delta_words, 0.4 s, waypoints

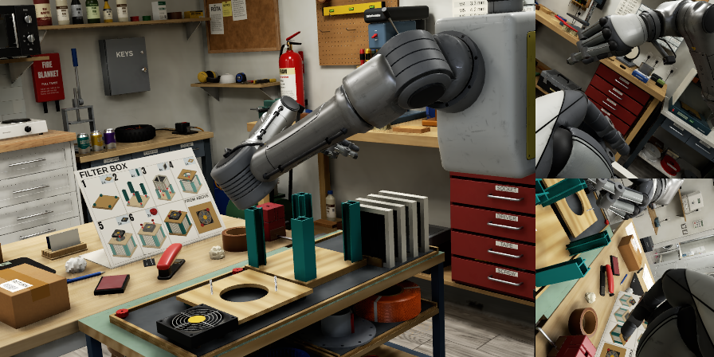R 195 291 1970, -40 82 41, -76 -5 -65, 25, tips 14 22 134, 16 80 135, 7 47 80, -11 43 71. L 192 309 1723, 90 42 -13, -16 2 -99, 32, tips 13 -19 137, 17 -84 139, 6 -50 103, -11 -43 71. Base. Camera 617, -1 21 98, 100 7 0

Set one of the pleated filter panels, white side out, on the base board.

R right 0 open 1t500500500i500500500m500500500r500500499 L right 0 open 72t496529497i508471497m501438532r500500500 B500500500
